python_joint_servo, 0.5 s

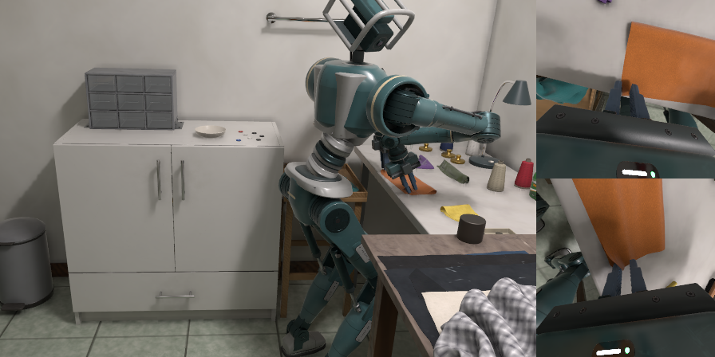R joints 79 10 -121 134 45 -100 55, 263 -68 785, 44 -14 -89, 87 -18 46, 16. L joints 90 48 -122 137 -125 66 -95, 305 158 790, 16 -6 -99, -22 -98 3, 16. Torso joints 348. Base. Camera -842 -1400 1416, 36 87 -35, 93 -37 4
right.servo_j([1.377, 0.173, -2.107, 2.347, 0.783, -1.738, 0.957])
right.gripper.move(0.016)
left.servo_j([1.575, 0.839, -2.137, 2.386, -2.180, 1.144, -1.661])
left.gripper.move(0.016)
torso.move(0.348)
base.move(0.000, 0.000, 0.000)

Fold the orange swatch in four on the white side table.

right.servo_j([1.387, 0.166, -2.062, 2.391, 0.832, -1.776, 0.975])
right.gripper.move(0.018)
left.servo_j([1.613, 0.851, -2.117, 2.412, -2.118, 1.168, -1.677])
left.gripper.move(0.020)
